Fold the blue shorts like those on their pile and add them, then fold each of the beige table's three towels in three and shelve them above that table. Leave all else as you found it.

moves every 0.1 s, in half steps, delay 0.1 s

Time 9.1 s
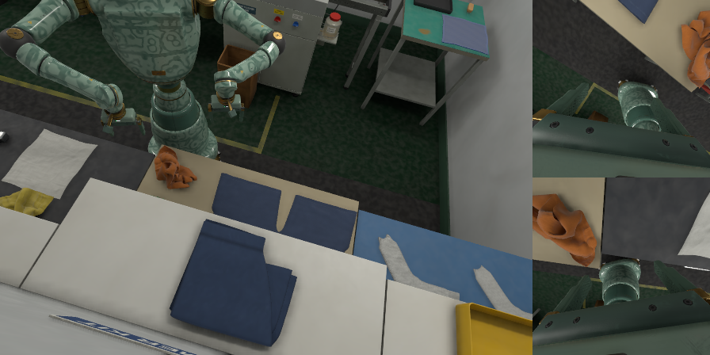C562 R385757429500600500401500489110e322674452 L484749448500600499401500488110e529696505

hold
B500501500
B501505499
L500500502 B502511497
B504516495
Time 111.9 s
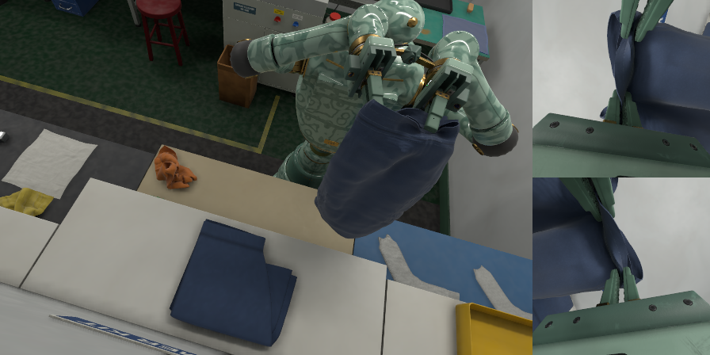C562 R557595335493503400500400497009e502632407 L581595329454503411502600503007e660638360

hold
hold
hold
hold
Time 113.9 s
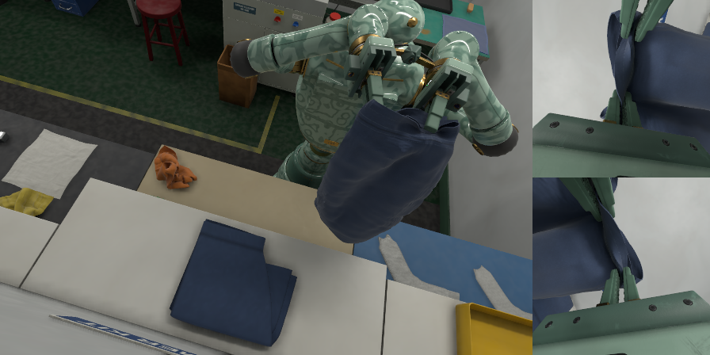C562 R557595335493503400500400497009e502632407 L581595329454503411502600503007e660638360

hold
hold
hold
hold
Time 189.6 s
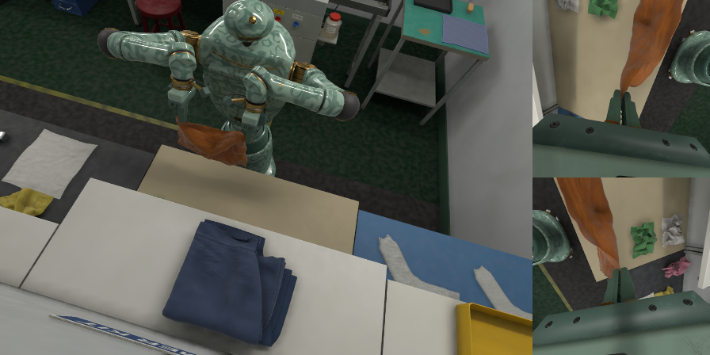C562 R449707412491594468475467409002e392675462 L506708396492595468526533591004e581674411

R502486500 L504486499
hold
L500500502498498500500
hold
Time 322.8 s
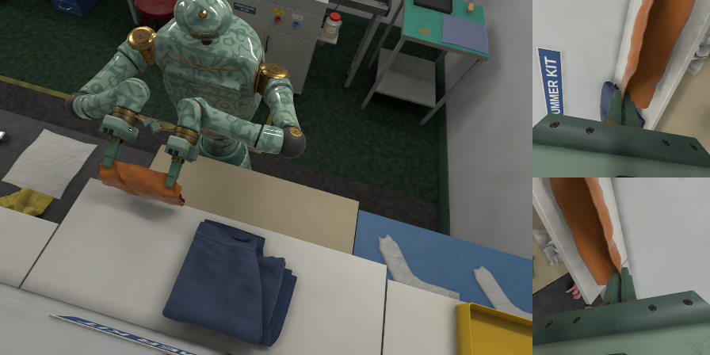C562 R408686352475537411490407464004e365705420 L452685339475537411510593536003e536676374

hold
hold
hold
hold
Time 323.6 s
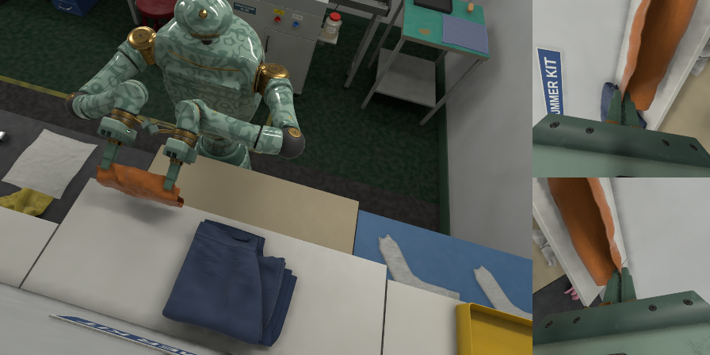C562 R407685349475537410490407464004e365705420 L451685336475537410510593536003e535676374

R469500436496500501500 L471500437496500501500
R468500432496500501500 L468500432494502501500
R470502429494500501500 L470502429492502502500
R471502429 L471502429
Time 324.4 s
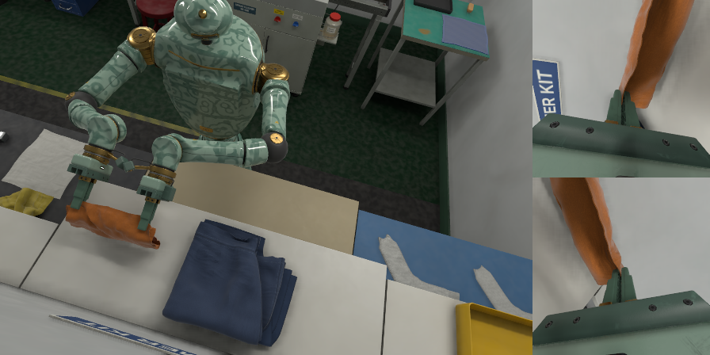C562 R395687320474532409492405469004e367703418 L439686307475532408509595530003e522681373

R481504426492500500500 L481504424491500504500e460508504
R482508428492500500500 L479506427490500502500
R481506435492500502500 L481506435492500502500
R484508444492498502500 L484508444494500501500
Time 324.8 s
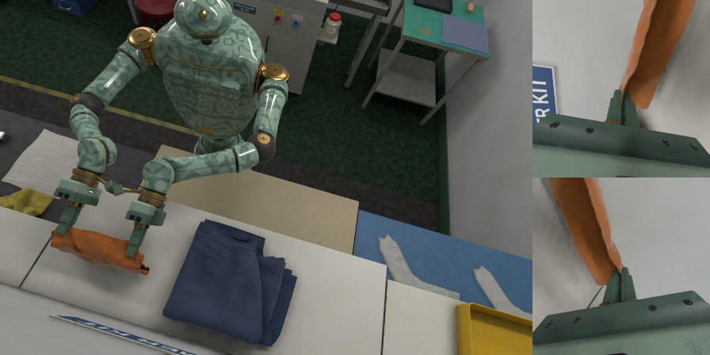C562 R391688303474527407493404474004e373700414 L434687291474526407507597525003e513683374

R489506457494498501500 L489506457494500501500
R493502471496500501500 L493504471
R498506486500500500500 L497506486
R502514500504500499500 L500512498502500500500
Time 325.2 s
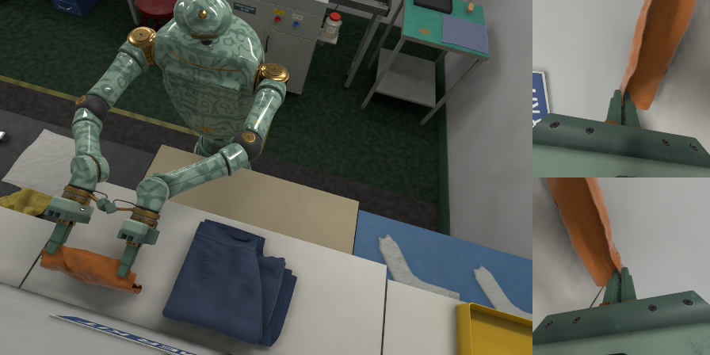C562 R387690293474523406494403478004e380697411 L431690281474523406506597522003e504685376

R501522506506500499500 L501520506506500499500
R502526508510500498500 L502526510510500498500
R504528515515500496500 L504530515515500496500
R506528523519500495500 L506530523521500495500
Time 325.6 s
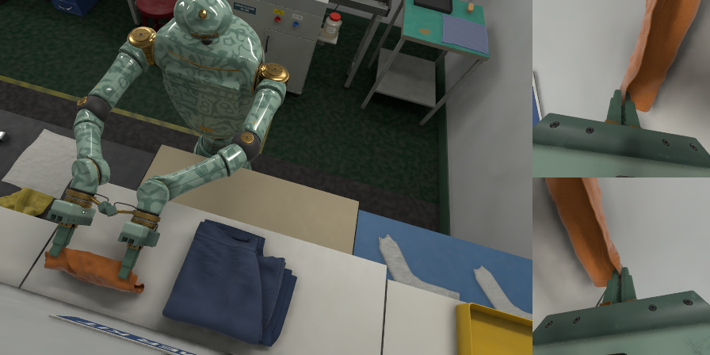C562 R388695294474528407493404473004e380698411 L432694281474527407507596526003e503686375

R507528529523500494500 L509526529523500494500
R508526531523500492500 L510526531523500492500
R510526531521500493500 L510526531521500493500
R507528529521500495500 L508526531521500495500
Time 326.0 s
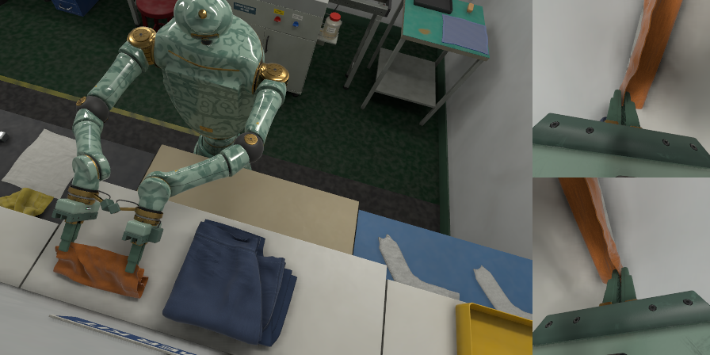C562 R389701299476543413489410459004e378699411 L433700286476543413511590541003e506686375

R507526529519500495500 L507526529521500495500e506494499
R510524531519500495500 L509526529519500495500
R510524531519500495500e494498501 L510524531519500495500
R507522529517500496500e494498501 L510524531519500495500
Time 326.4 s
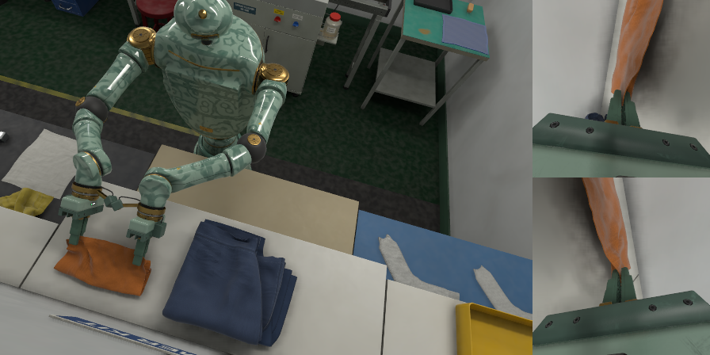C562 R391707305478556420485417446004e377701412 L435706292478556420515583554003e508686374

R507520527515500496500e495500503 L507520529515500494500
R506518525514500497500 L506516525513500495500
R505512521512500497500 L505514519510500498500
R503508514 L505510513508500498500
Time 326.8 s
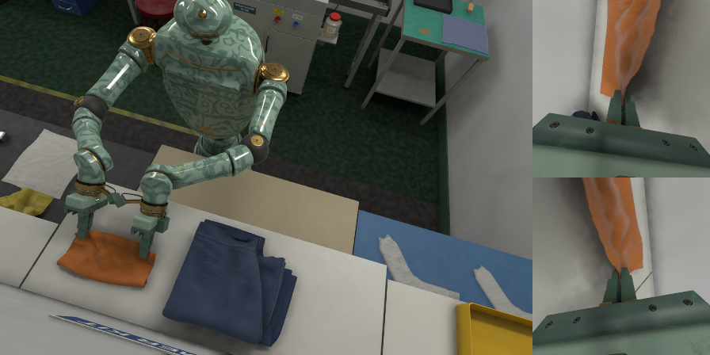C562 R393711311480565427483424437004e376701413 L436711298480565427518576563003e510686374

R503504505504500499500
hold
R500498502
hold
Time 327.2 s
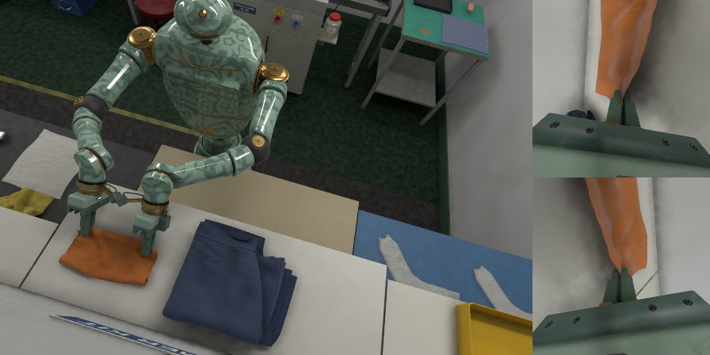C562 R393713313480568429482427434004e376701413 L437712300480568429519574565004e510686374

hold
hold
R500496502502500500505 L499496502502500500510
R500492502502502500513 L499494504504500499513
R501492506501502498500 L498492509504500501500
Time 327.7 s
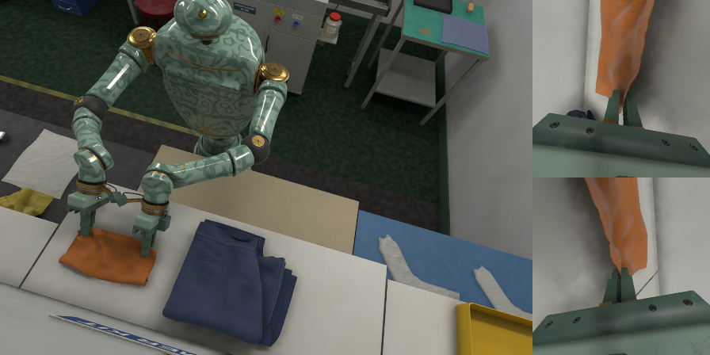C562 R393712313481568430482427434005e376701413 L437712300480568429519573565013e510686374

R502492510 L501492510
R501494512502500500500 L503492512502498500500
R504496515 L504496515
R504498517 L505498519
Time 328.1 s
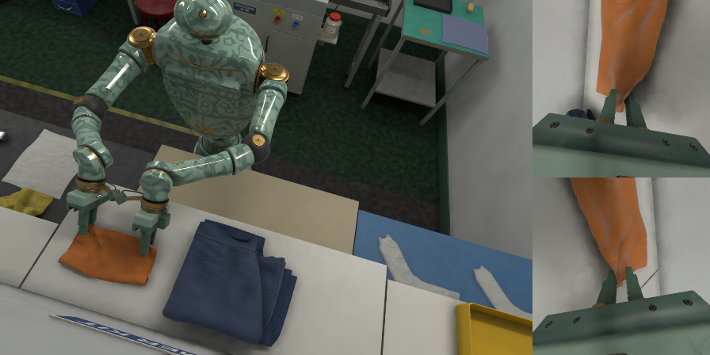C562 R393711314481570431481428433017e376700413 L437710302481570431518572567017e510685374

R505498519500500500504 L507500519500500500504
R505498519 L507498519
R507498519500500500505 L505498519500500500504
R504496517 L504496517
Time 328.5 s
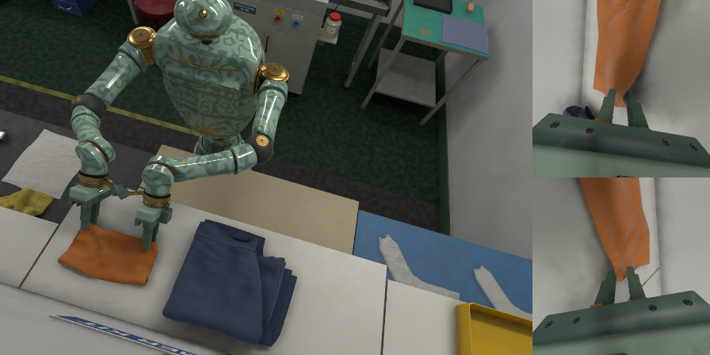C562 R394711318481570431481428433021e373701414 L438710305481570431518572567021e513685373

R504494517 L506496515
R504494517 L504494517
R506494517 L504492517
R504492515 L504492515
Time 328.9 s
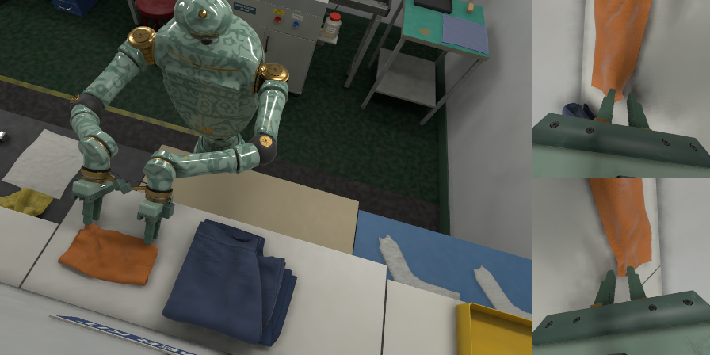C562 R395710321481570431481428433022e372702415 L439709309481570431518572567022e516685373

R503492514500500500503 L503492514
R502494510 L502494510
R502494508500500500504 L502494510500500500504
R504492515 L506492517
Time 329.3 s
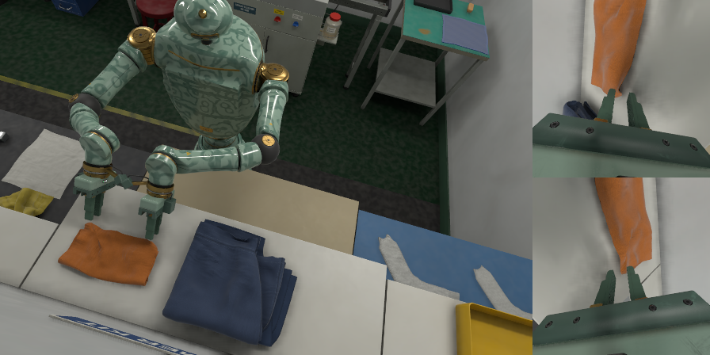C562 R396709324481569431481428433022e370702416 L440708311481570431518572567022e517684373

R507486529500500500508 L509486529500500500505
R511480545 L513480544
R514474556500500500505 L516478556500500500504
R516474564 L521478565
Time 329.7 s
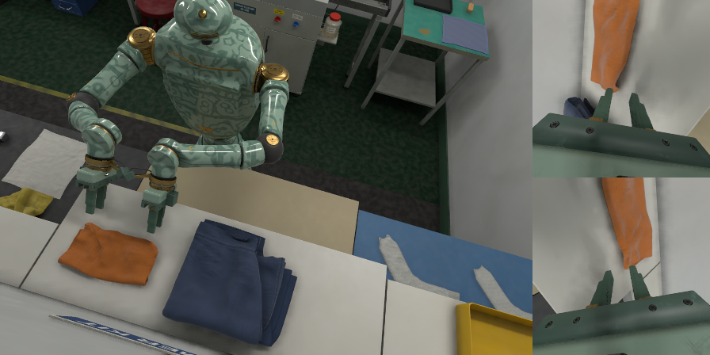C562 R398706330481569431481428433030e368702417 L441705317481569431518572567030e521682373

R518476570 L524478570501500498503e530466505
R518480572504500499500 L525480572503500497500
R517482574506500499505 L523482575506500499500
R517484576508500498500 L523484575508500498500
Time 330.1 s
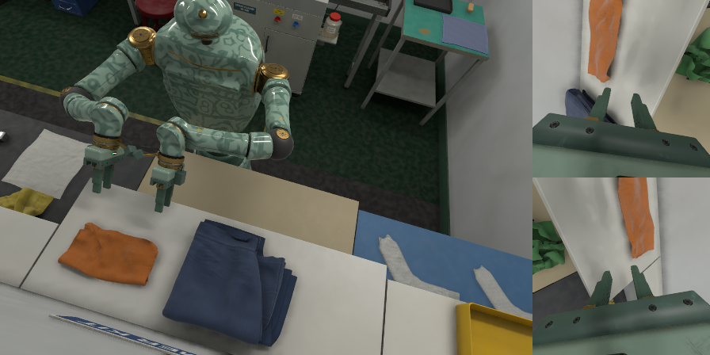C562 R401701344481570431481428433035e363699421 L446701331481570431519572567037e528676373

R519488576508500498500 L523486575508500498504
R518490570508500498500 L522490569508500498500
R513492561 L519492559
R510496547506500499500 L515496544505498497500
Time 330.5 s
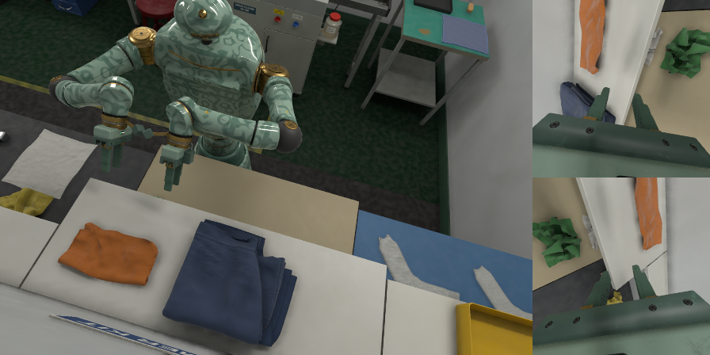C562 R405698361482573434480431430040e356689426 L451698348481573434519568570041e533668376

R508498533504500499503 L512498530
R504498517 L506498517
hold
R500500500502500500500 L500500502
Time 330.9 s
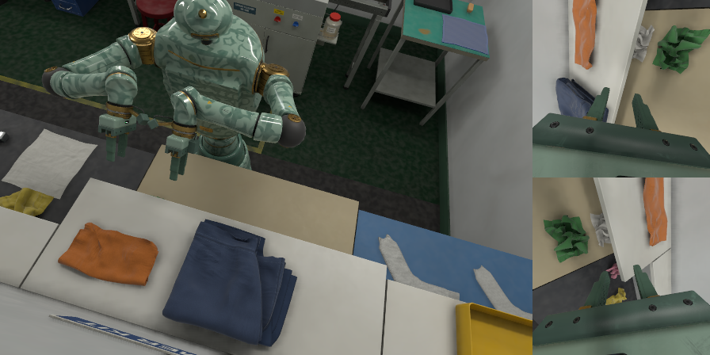C562 R407698367482574435480433429043e355686427 L453697354482574435520567572041e534665377

hold
hold
R500498502
hold
hold
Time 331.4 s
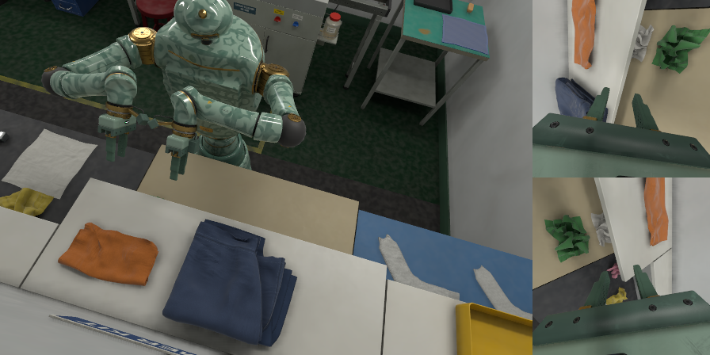C562 R407698367482574436480433428043e355686427 L453697354482575436520567572041e534665377

R501508506503496503500 L501510506505496503500
R501520512506492507500 L503526512509492504500
R501532518508488508500e495524503 L504542517514486505500
R500540523509482510500 L505552521518482506500
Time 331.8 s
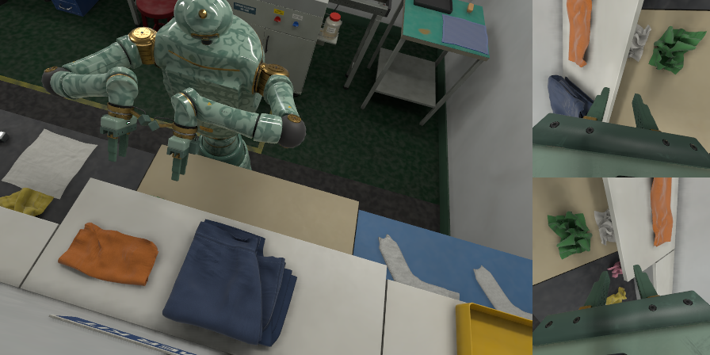C562 R407701368483576437485435426043e355687427 L454701355484577438515564575041e534665377

R500548525511480512500 L504560524520478507500
R501552527514480513500 L504564524523476509500
R501552527514478515500 L504566522523476509500
R498552523512478515500 L503568520523476509500
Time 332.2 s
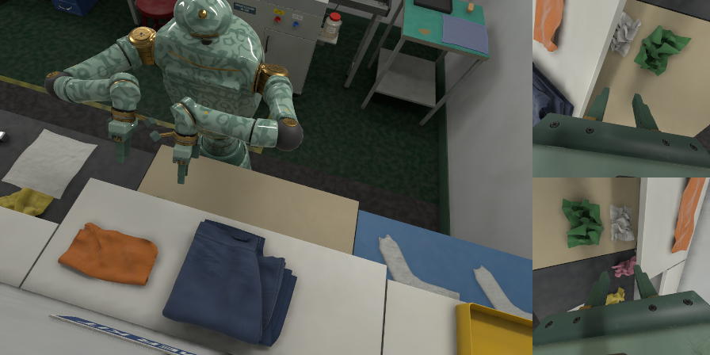C562 R407711374485580441502441419043e353693429 L454715360488585449499552586041e532668376

R495554522514478513500 L503568518523478509500e496538491
R495556520514478513500 L500568515523478509500e498542490
R496556516514478513500e499548511 L499568511522476507500e496544491
R495556512512478515500 L499568511520474507500
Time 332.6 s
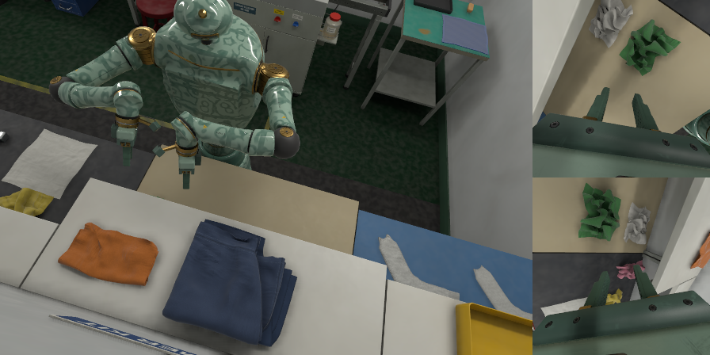C562 R406723378486583447522450416043e351701432 L454729363490592462481536591041e531676374

R492558510512476515500 L496572507518472506500
R490554509513476517500 L493568504514472505500
R490556509513476517500 L493570504514472505500
R490558509513474517500 L492570502514470505500
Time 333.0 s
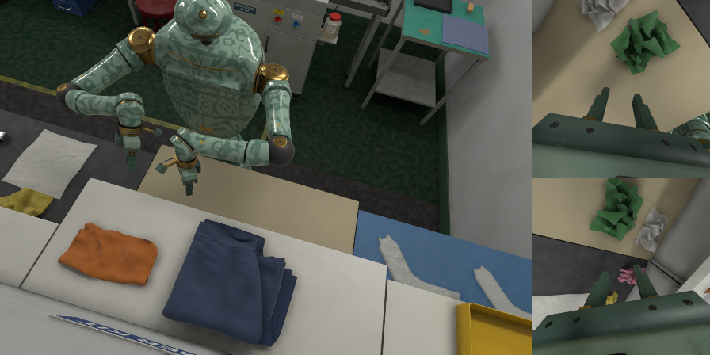C562 R404735380484586452542462417043e351711435 L453745364493596472461523589041e529684372

R490560509513474517500e505550519 L492570500513470503500
R490560509513474517500e507548521 L487570499511470503500
R490560509513474517500e507544521 L485572498512470505500
R487558507513474517500e507540521 L484572496514470505500
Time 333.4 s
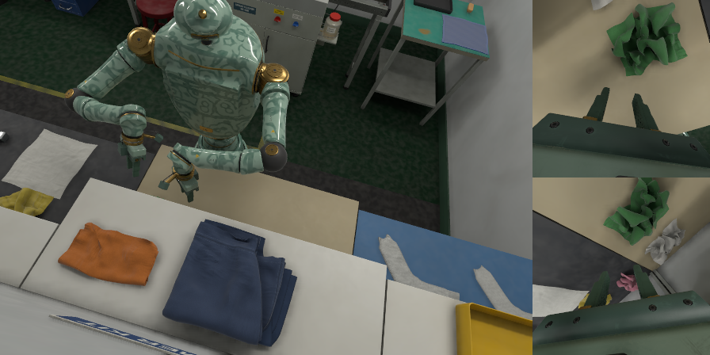C562 R402749381482589458562476425043e352721439 L451760364496598481441513579041e525693372

R487560507512476515500 L484572494514470505500
R487560507512476515500 L482572492512470505500
R487556507512476515500 L482566492511474503500
R491548504510480514500 L483556492509478504500
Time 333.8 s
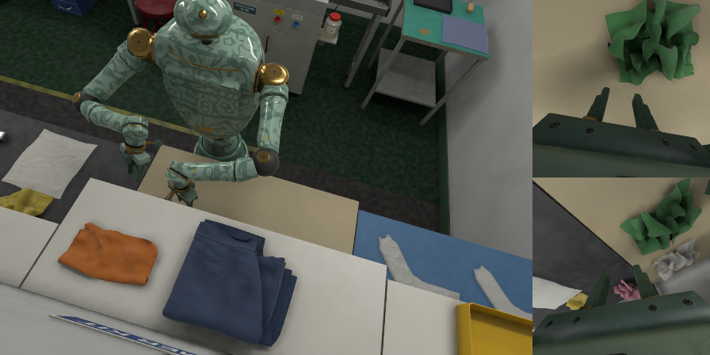C562 R399762383479590463577492436043e353729443 L447776362497599490424504565041e520704373

R493536504507486511500 L488542493507482502500
R497524503504490507500 L490530494504488501500
R497512503503494503500 L495514497502494501500
hold
